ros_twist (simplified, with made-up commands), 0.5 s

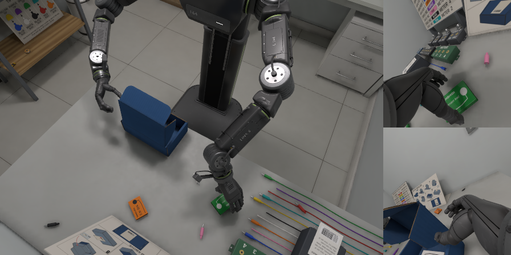R 569 -139 943, 6 96 -26, 100 -7 0, 44, tips 13 11 104, 17 68 106, 3 67 105, -10 67 102, -23 70 92. L 650 382 845, 0 0 -100, -39 -92 0, 77, tips 12 5 104, 17 -84 105, 3 -84 105, -11 -84 102, -23 -83 88. Base. Camera 921 375 1740, -44 -23 -86, -51 86 3

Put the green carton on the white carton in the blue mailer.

right_twist: {linear: {x: 0.000, y: 0.000, z: 0.000}, angular: {x: 0.00, y: 0.00, z: 0.00}}
right_gripper: {position: 0.044}
right_thumb: {thumb_x: 0.000, thumb_y: 0.000, thumb_z: 0.000}
right_index: {index_x: 0.000, index_y: 0.000, index_z: 0.000}
right_middle: {middle_x: 0.000, middle_y: 0.000, middle_z: 0.000}
right_ring: {ring_x: 0.000, ring_y: 0.000, ring_z: 0.000}
right_little: {little_x: 0.000, little_y: 0.000, little_z: 0.000}
left_twist: {linear: {x: 0.001, y: 0.000, z: -0.034}, angular: {x: 0.00, y: 0.01, z: 0.00}}
left_gripper: {position: 0.077}
left_thumb: {thumb_x: 0.000, thumb_y: 0.000, thumb_z: 0.000}
left_index: {index_x: 0.000, index_y: 0.000, index_z: 0.000}
left_middle: {middle_x: 0.000, middle_y: 0.000, middle_z: 0.000}
left_ring: {ring_x: 0.000, ring_y: 0.000, ring_z: 0.000}
left_little: {little_x: 0.000, little_y: 0.000, little_z: 0.000}
cmd_vel: {linear: {x: 0.000, y: 0.000}, angular: {z: 0.000}}
